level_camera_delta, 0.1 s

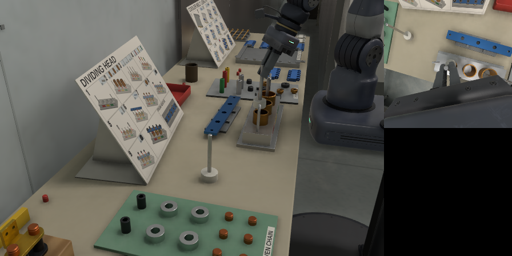R 199 347 1020, -41 91 -9, -23 -1 97, 9. Base. Camera 551, 0 46 89, 100 1 0

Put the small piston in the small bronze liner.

R502503500500499501491
